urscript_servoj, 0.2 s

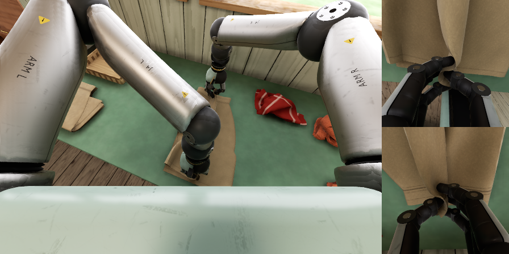R joints 99 9 -124 63 -64 22 76, 647 -114 54, 0 0 -100, 34 94 0, 2, tips 0 -11 144, 23 -4 143, 0 9 147, -23 -3 143. L joints 105 -3 -111 132 -64 -1 -69, 254 -12 68, -3 2 -100, -35 -94 -1, 0, tips 0 6 143, 23 5 143, 0 -12 149, -23 8 140. Torso joints 712. Base. Head 0 60. Camera 122 0 621, 49 0 -87, 0 -100 0
servoj([1.7255, 0.1643, -2.1579, 1.1032, -1.1207, 0.3797, 1.3339]) # right
rq_move(251) # right
set_thumb([0.000, -0.011, 0.144]) # right
set_index([0.023, -0.004, 0.143]) # right
set_middle([0.000, 0.009, 0.147]) # right
set_ring([-0.023, -0.003, 0.143]) # right
servoj([1.8308, -0.0564, -1.9378, 2.3001, -1.1153, -0.0202, -1.2015]) # left
rq_move(254) # left
set_thumb([0.000, 0.006, 0.143]) # left
set_index([0.023, 0.005, 0.143]) # left
set_middle([0.000, -0.012, 0.149]) # left
set_ring([-0.023, 0.008, 0.140]) # left
set_torso([0.712])
set_base([0.000, 0.000, 0.0000])
set_head([0.0014, 1.0506])

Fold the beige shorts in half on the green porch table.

servoj([1.7197, 0.1886, -2.1575, 1.1289, -1.1133, 0.3616, 1.3331]) # right
rq_move(255) # right
set_thumb([0.000, 0.013, 0.130]) # right
set_index([0.023, -0.011, 0.139]) # right
set_middle([0.000, -0.010, 0.139]) # right
set_ring([-0.023, -0.009, 0.140]) # right
servoj([1.8030, -0.1088, -1.9467, 2.2682, -1.1127, -0.0508, -1.1808]) # left
set_thumb([0.000, -0.015, 0.129]) # left
set_index([0.023, 0.011, 0.139]) # left
set_middle([0.000, 0.010, 0.139]) # left
set_ring([-0.023, 0.009, 0.140]) # left
